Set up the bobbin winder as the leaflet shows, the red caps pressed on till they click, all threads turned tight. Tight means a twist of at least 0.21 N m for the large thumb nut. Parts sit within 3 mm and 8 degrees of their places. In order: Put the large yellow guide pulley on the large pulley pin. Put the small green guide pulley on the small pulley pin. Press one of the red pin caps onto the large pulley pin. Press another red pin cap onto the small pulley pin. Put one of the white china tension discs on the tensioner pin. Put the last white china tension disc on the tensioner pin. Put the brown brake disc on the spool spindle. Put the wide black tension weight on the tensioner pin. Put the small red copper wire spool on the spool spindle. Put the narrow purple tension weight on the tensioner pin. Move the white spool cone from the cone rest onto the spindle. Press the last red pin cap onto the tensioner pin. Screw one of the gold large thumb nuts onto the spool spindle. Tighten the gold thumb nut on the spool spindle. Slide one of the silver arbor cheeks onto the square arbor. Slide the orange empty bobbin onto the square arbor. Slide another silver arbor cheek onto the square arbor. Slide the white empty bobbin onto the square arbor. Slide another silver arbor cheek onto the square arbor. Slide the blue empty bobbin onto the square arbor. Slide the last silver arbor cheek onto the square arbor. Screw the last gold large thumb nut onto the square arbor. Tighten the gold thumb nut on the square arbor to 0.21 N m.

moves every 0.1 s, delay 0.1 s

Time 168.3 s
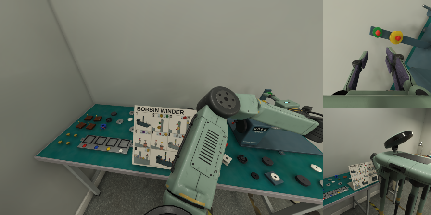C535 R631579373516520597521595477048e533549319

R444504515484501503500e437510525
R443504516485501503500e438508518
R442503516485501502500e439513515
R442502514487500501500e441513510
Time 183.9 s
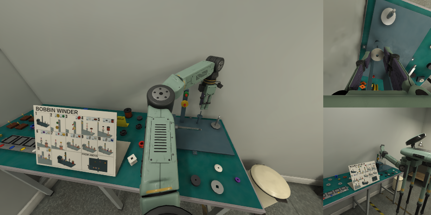C535 R562600388500600500512500401034e495555329

R500512500
R500509500
R500508500
R500510500
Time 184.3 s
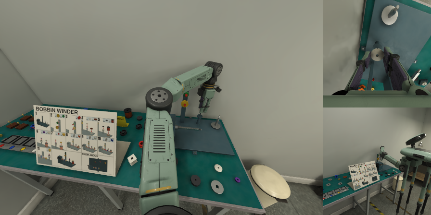C535 R562605388500600500512500401034e494557329

R500512500
R500517500
R500520500
R500519500
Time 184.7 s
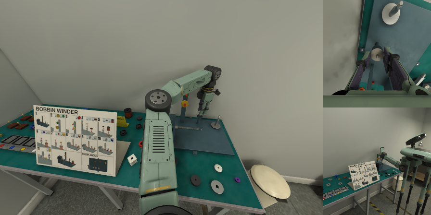C535 R562610388500600500512500401034e494559330

R500516500
R500509500
hold
hold
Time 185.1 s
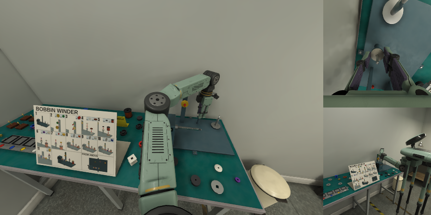C535 R562615388500600500512500401034e492562331

hold
R500501500500500501513
hold
R500501500500500500500
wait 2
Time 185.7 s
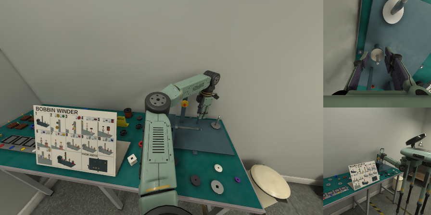C535 R562615388499600500512500401047e493562331

hold
R500498500
R500491500
R500482500
R500471500
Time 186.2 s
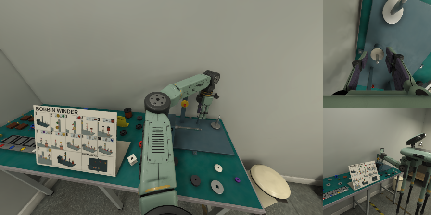C535 R562613388500600500512500401047e493561330

R500463497
R502464486
R504472472
R504487460
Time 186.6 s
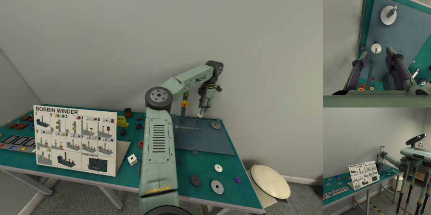C535 R563600384500600500512500401047e492553328

R503501453
R503510449499499500500
R503514448
R503516449
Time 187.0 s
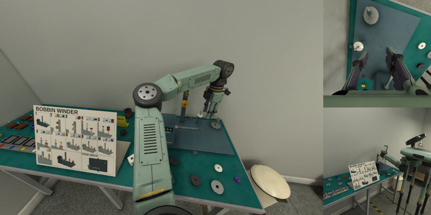C535 R564599367500600501513501401047e484551326

R502517449
R502516449
R503516449e490512502
R503517450e493516504
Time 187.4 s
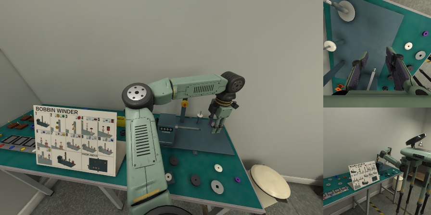C535 R565606346499600501513501401047e477550324

R503518450e496511503
R502517451
R502518451
R502524459
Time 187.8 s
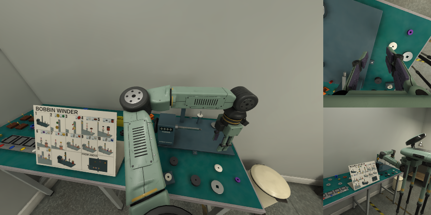C535 R566613326500600501513501401047e475554325

R502528469499499499500
R501526482
R501520492
R500511499
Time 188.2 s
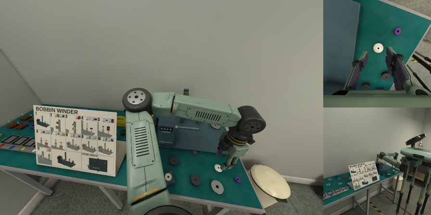C535 R566624312500600500514500401047e477557327

hold
hold
hold
R501507500
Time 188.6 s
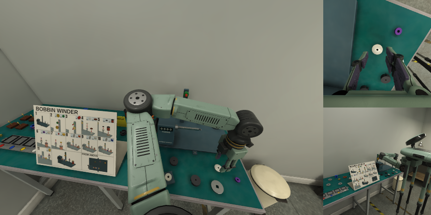C535 R566626312500600500514500401047e477558327

R501514500
R500519499
R500519499501501500500
R500516500
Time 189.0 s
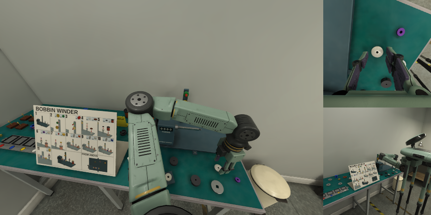C535 R566631312500600500514500401047e478560328

R500511500
R500506500
hold
hold
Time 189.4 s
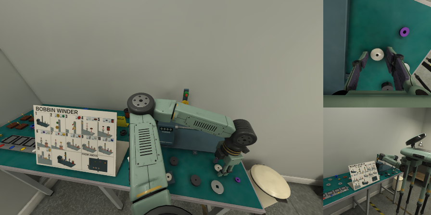C535 R566636312500600501513501401047e478562328

R500499500500500500481
hold
R500500500
hold
hold
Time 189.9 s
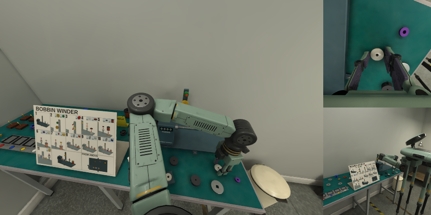C535 R566635312500600501513501401034e478562328

hold
hold
R500500500500500500492
hold
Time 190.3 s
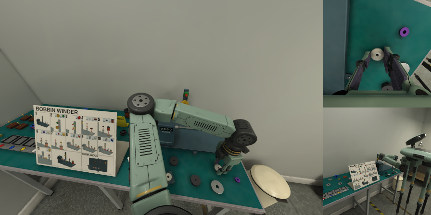C535 R566635312500600501513501401034e478562328

hold
hold
hold
R500491500
R500481500
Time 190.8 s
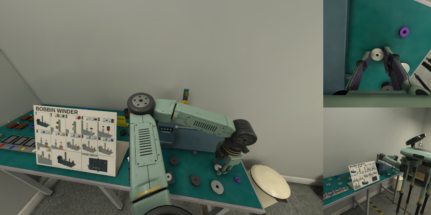C535 R566635311500600501513501401034e478562328

R500466502
R500458506
R499457519
R498463532
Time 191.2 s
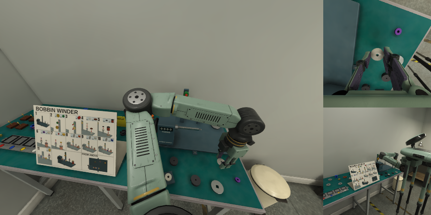C535 R566619315500600501513501401034e476555326

R497471544499500501500
R496479550
R496482554
R496483553
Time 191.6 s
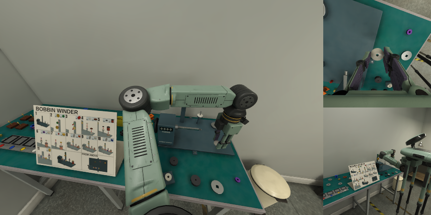C535 R565608334500600499513499401034e475553325

R496484552
R496484552
R497484552
R497484552
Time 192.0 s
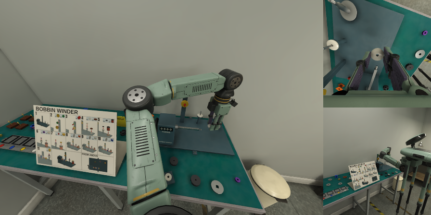C535 R563601356500600499513499401034e479553326

R497483552
R496483553502501500500
R496484550
R497486545
